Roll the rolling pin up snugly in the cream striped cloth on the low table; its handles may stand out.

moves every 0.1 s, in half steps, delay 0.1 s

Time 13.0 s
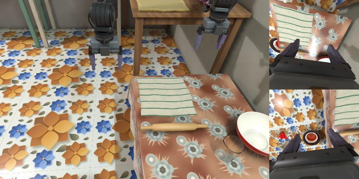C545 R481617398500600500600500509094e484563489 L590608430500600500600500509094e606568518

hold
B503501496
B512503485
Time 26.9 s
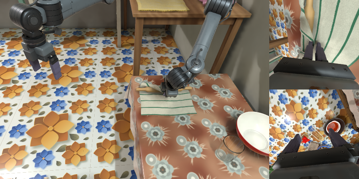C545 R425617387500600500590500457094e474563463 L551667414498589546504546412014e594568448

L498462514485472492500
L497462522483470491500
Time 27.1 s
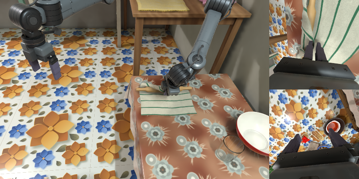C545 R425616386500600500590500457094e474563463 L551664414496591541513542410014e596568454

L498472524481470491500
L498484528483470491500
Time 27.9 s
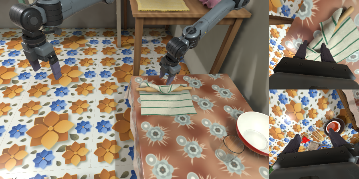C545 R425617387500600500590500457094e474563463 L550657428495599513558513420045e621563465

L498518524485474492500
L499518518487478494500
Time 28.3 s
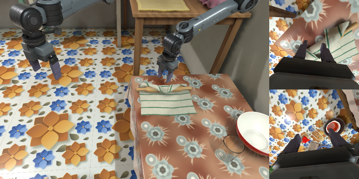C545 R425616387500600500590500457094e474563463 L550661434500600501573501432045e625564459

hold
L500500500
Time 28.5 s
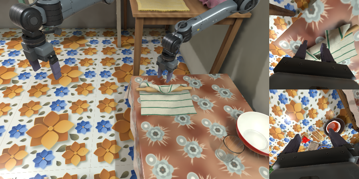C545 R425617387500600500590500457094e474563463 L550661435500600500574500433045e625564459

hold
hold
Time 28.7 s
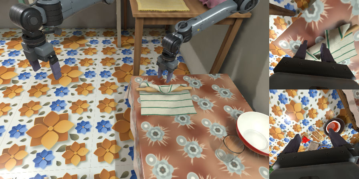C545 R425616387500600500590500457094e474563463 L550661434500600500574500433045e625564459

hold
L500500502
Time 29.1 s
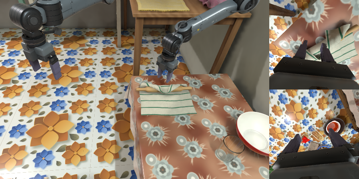C545 R425617387500600500590500457094e474563463 L550661435500600500574500433045e625564459

hold
L501516490
L503532482
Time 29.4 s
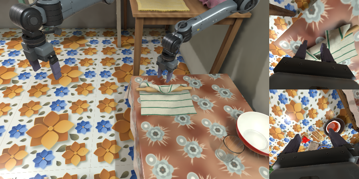C545 R425617387500600500590500457094e474563463 L550661435500600500574500433045e625564459

L500522474
L501506466
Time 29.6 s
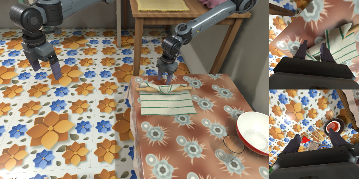C545 R425617387500600500590500457094e474563463 L551665433500600500574500433045e623564459

L505506452
L504506442
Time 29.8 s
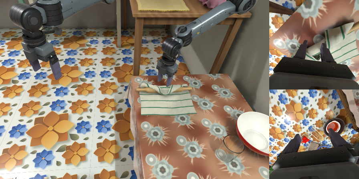C545 R425617387500600500590500457094e474563463 L551665430500600500574500433045e623565458

L505506438
L505504440
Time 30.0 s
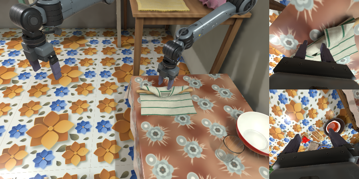C545 R425617387500600500590500457094e474563463 L551665423500600499574499433045e622565457

L505504440
L505502440
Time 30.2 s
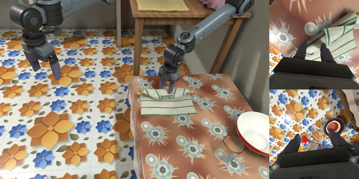C545 R425617387500600500590500457094e474563463 L552665416501600500574499433045e620566455

L507504438
L507506438
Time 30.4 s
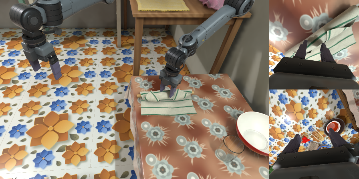C545 R425617387500600500590500457094e474563463 L552665410500600500574500433045e618567454

L505506452
L503504468
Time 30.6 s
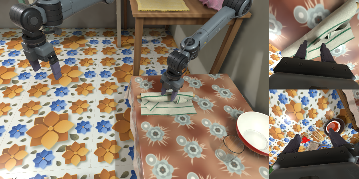C545 R425617387500600500590500457094e474563463 L553664403500600500574501433045e616567452

L502494486
L500480502
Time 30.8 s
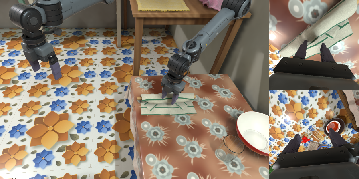C545 R425617387500600500590500457094e474563463 L553664399499600501574501433045e614568451

L498476528
L496484552
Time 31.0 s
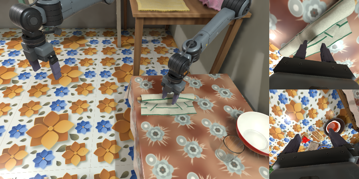C545 R425617387500600500590500457094e474563463 L553662399500600500574500433045e615568451

L497498564
L495508560
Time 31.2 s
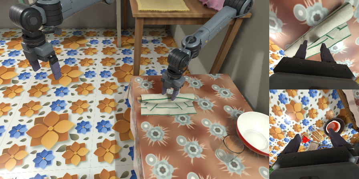C545 R425616387500600500590500457094e474563463 L552661405500600500574500433045e618567453

L497508536
hold
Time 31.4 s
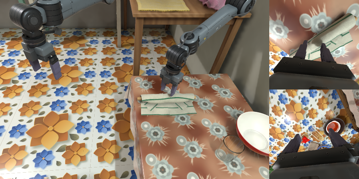C545 R425617387500600500590500457094e474563463 L552661412500600500574500433045e620566455

hold
hold
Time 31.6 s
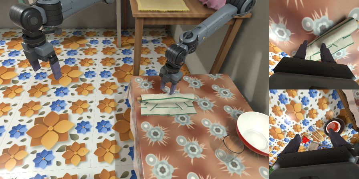C545 R425616387500600500590500457094e474563463 L552662413500600500574500433045e621566455

hold
hold
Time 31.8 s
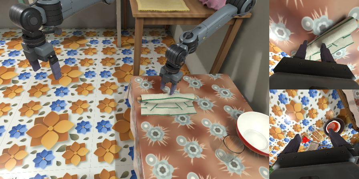C545 R425616387500600500590500457094e474563463 L552662413500600500574500433045e621566455

L499516506
L499526510
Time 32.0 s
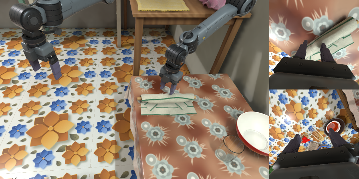C545 R425617387500600500590500457094e474563463 L552662413500600500574500433045e621566455

L499518496500498500500
L502506474
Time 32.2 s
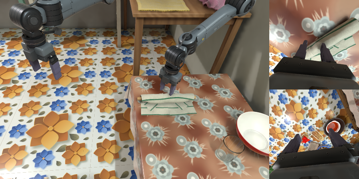C545 R425616387500600500590500457094e474563463 L552665414500600500574500433045e620566455

L502506456
L504508444
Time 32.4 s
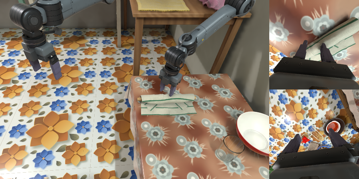C545 R425617387500600500590500457094e474563463 L552664411500600500575499434045e619566454

L505506438
L504506442
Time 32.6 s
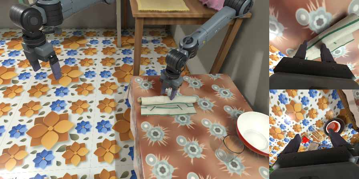C545 R425617387500600500590500457094e474563463 L552665405501600499575499434045e617567452

L504504456
L505504468
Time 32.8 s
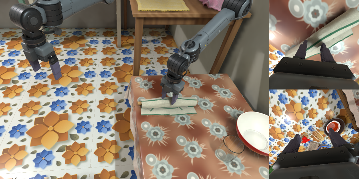C545 R425617387500600500590500457094e474563463 L552665398500600500575500434045e614568450

L502492484
L502480498
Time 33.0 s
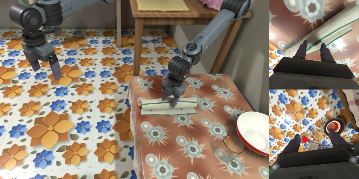C545 R425617387500600500590500457094e474563463 L553664395500600500575500434045e613568449

L499476520
L498484540
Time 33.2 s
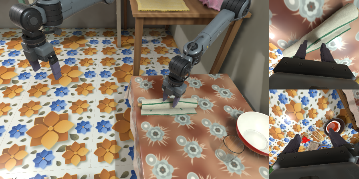C545 R425617387500600500590500457094e474563463 L553662394500600500575500434045e614568449

L497498548
L497512546
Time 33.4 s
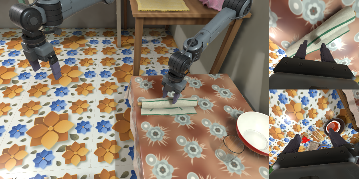C545 R425616387500600500590500457094e474563463 L553660399500600500575500434045e616568451

L496522526
L499526506
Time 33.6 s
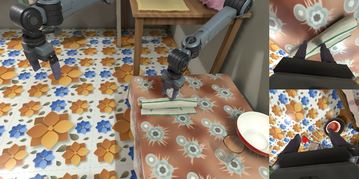C545 R425617387500600500590500457094e474563463 L552662404500600500575500434045e618567452

L500516484
L502506470
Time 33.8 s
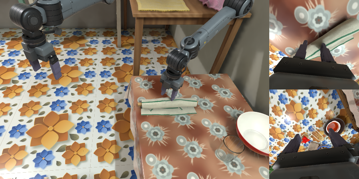C545 R425617387500600500590500457094e474563463 L552665405500600500575500434045e617567452

L505506454
L504506444
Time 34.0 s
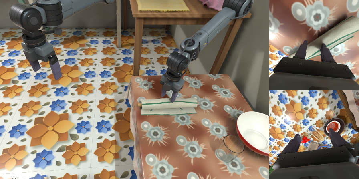C545 R425616387500600500590500457094e474563463 L552664403500600500575500434045e616568451

L505506440
L506506442
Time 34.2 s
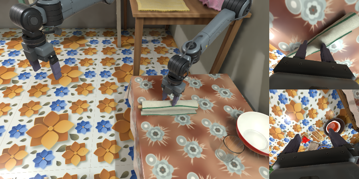C545 R425617387500600500590500457094e474563463 L553664395501600500575499434045e614568448

L505504454
L504504470
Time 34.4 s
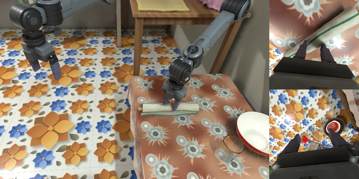C545 R425617387500600500590500457094e474563463 L553664389500600500575500434045e611569445

L504492486
L502482498
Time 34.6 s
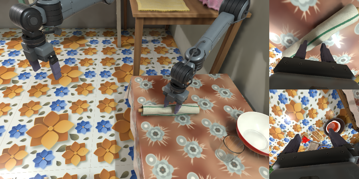C545 R425617387500600500590500457094e474563463 L554664385500600500575500434045e610569444

L502484500
hold
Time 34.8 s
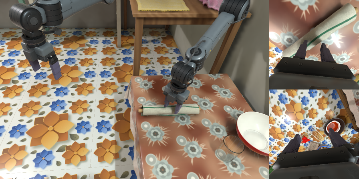C545 R425617387500600500590500457094e474563463 L554662385500600500575500434045e610569444

hold
hold
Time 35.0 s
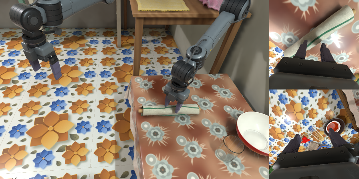C545 R425617387500600500590500457094e474563463 L554662385500600500575500434045e610569445

hold
L500500500
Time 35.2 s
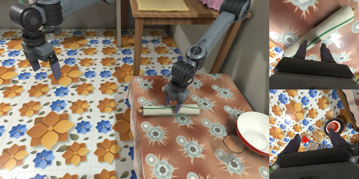C545 R425616387500600500590500457094e474563463 L554662385500600500575500434045e610569444

L500492500500500500540
L499480504500500500540
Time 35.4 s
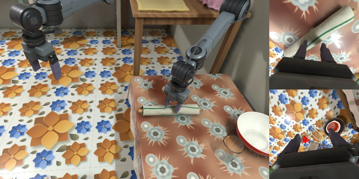C545 R425616387500600500590500457094e474563463 L554661385500600500575500434045e610569444

L499462508500500500540
L498438512500500500540
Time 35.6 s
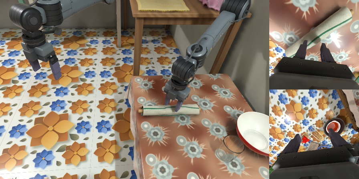C545 R425616387500600500590500457094e474563463 L554658385500600500575500434052e611569445

L500422516500500500534
L499418518
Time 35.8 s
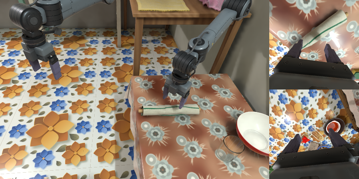C545 R425616387500600500590500457094e474563463 L553650387500600500575500434081e613568448

L498432516
L499454510
